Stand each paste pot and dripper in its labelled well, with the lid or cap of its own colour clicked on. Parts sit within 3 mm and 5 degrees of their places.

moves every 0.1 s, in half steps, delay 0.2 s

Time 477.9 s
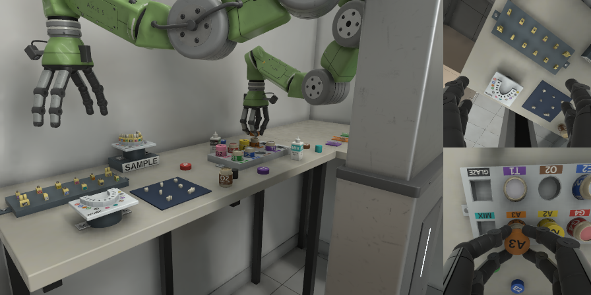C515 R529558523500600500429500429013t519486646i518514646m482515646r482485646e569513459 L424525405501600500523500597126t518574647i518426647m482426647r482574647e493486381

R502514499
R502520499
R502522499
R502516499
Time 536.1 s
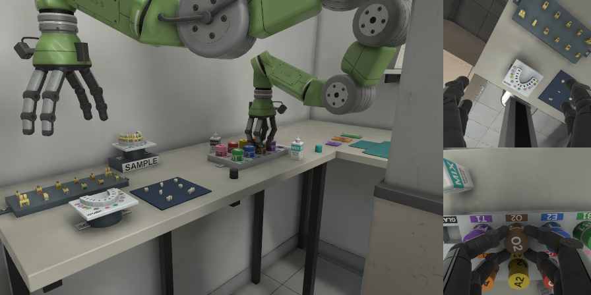C515 R532563500500600500430500429018t518483645i518517645m482516645r482483646e577516438 L430525388501600500523500597126t518574647i518426647m482426647r482574647e499486364

Rt500499500i500502500m500503500r500498500
Rt500499501i500502501m500503501r500498501
Rt500498501i500503501m500503501r500498501
Rt500498501r500498501
Rr500498500
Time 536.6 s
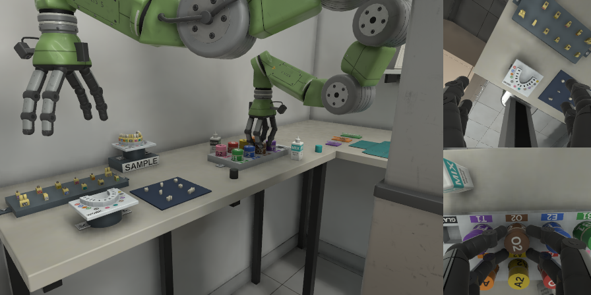C515 R532563500500600500430500429025t518479646i518520646m482521646r482479646e577516438 L430525388501600500523500597126t518574647i518426647m482426647r482574647e499486364

Rt500499500m500501500
Rr500499500
R502496501i500501500m500501500
R500478500
R500464500t500502500i500498500m500498500r500502500
R497474503t500504500i500496500m500496500r500505500
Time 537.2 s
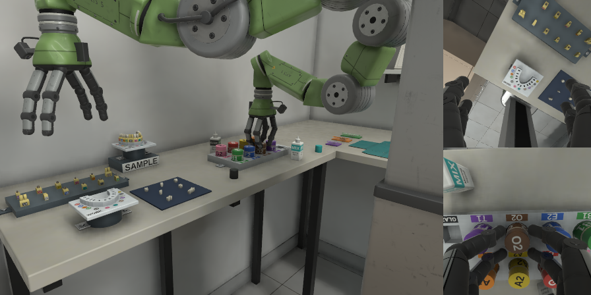C515 R532562500500600500430500429029t518477646i518522646m482523646r482477646e577516438 L430525388501600500523500597126t518574647i518426647m482426647r482574647e499486364

R491492510t500504500i500496500m500496500
R486500513t500504500i500496500m500496500r500505500
R489504511t500504500i500496500m500496500r500505500
R492504508t500504500i500496500m500496500
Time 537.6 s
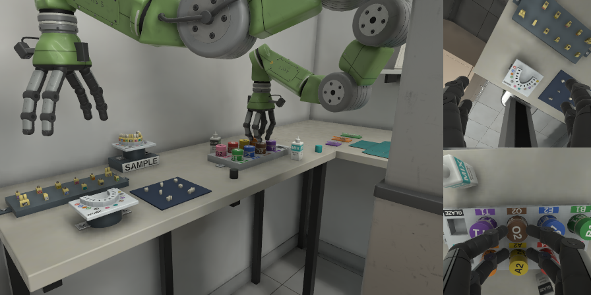C515 R531558501500600500430500429022t518481646i518519646m482519646r482481646e575515441 L430525388501600500523500597126t518574647i518426647m482426647r482574647e499486364

R498508501t500502499i500497499m500497499r500503499
R502514499t500505498i500492497m500492497r500508497
R502520499t500500501i500499500m500499500r500501500
R501524498t500503500i500496499m500496499r500504499
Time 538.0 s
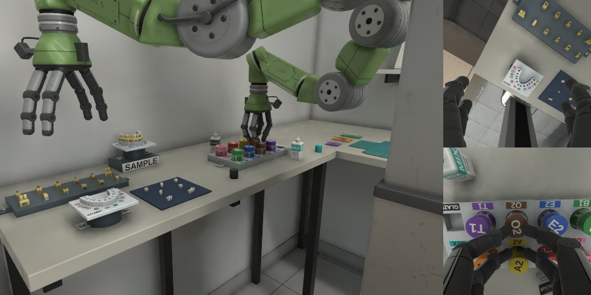C515 R529560503500600500430500429014t518485646i518515646m482515646r482486646e574515442 L430525388501600500523500597126t518574647i518426647m482426647r482574647e499486364

R501528496t500505499i500493499m500493498r500507498
R503528497t500507498i500491497m500490496r500510496
hold
hold
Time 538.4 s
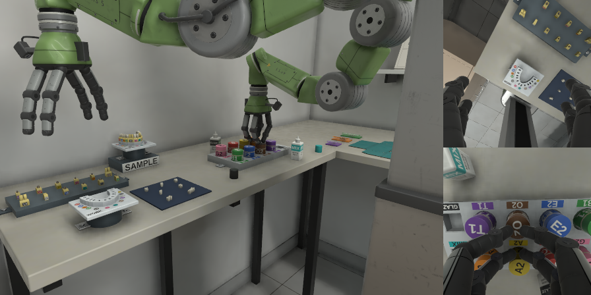C515 R529561503500600502430501429005t519488644i518509644m482508644r482492644e573515443 L431525387500600500523500597126t518574647i518426647m482426647r482574647e499486364

Rt500500502i500498501m500496499r500504499
R503522495t500498502i500499501m500498499r500502499
R503518495i500500501
R503502495t500496503i500502502m500501500r500499500
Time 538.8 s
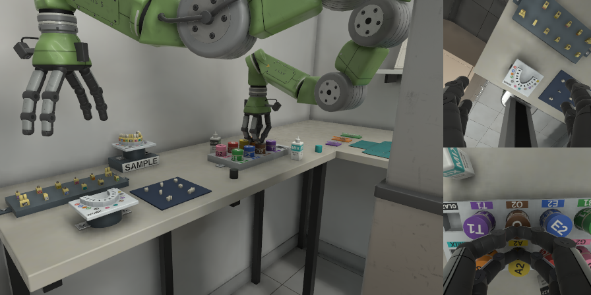C515 R529561504500600501430501429000t519494642i518506642m482507644r482494644e573515443 L430525387501600500523500597126t518574647i518426647m482426647r482574647e499486364

R503482495t500492504i500508504m500506502r500493502
R500466500t500485504i500516504m500515503r500484503
R489456503499502502500t500485503i500517503m500516503r500483503
R462464511500510500500t500489501
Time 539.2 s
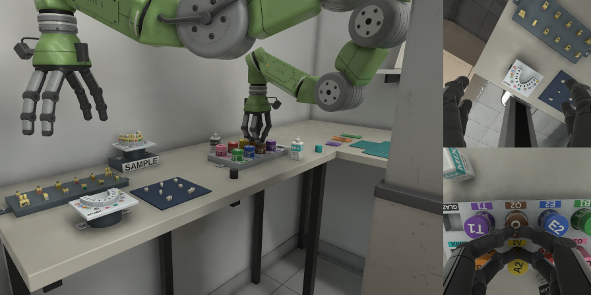C515 R529559503500600500430500429006t519488645i518510645m482510644r482490645e573515443 L430525388501600500523500597126t518574647i518426647m482426647r482574647e499486364

R434474522500518500500
R413484531500522500500m500503500
R406490535500524500500
R404490535500524500500
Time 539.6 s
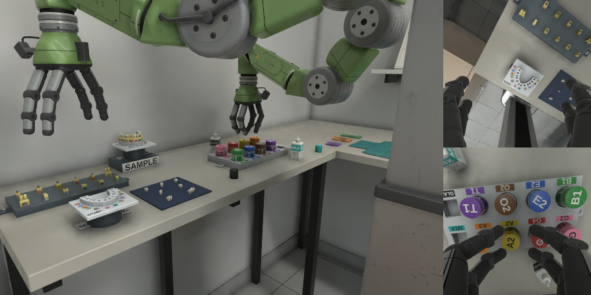C515 R518552507500600500423500436034t519475647i518524647m482524647r482476647e567512449 L430525387500600500523500597126t518574647i518426647m482426647r482574647e499486364

R411490530501522502500
R430490521501518502500
R455492513501512502500
R480496507
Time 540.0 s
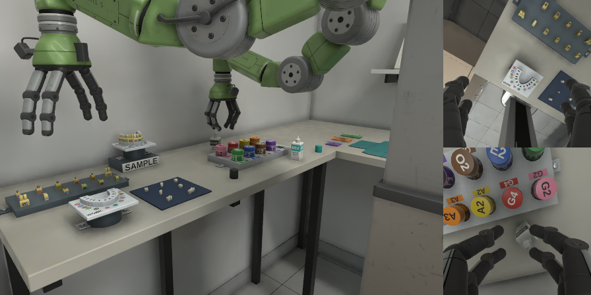C515 R498551514501600500414500450034t519475646i518525647m482525647r482476647e553505460 L430525388501600500523500597126t518574647i518426647m482426647r482574647e499486364

R496498501501502502500
hold
hold
R502500501
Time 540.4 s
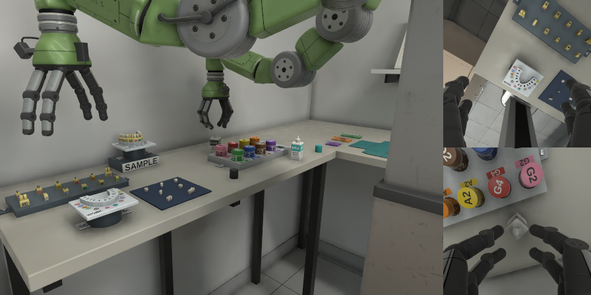C515 R494550515500600500412500453034t519475646i518525647m482525647r482475647e548502463 L430525387501600500523500597126t518574647i518426647m482426647r482574647e499486363

hold
R502510499
R502532499500498500500
R502550499t500505500i500494500m500495500r500506500
R502556499
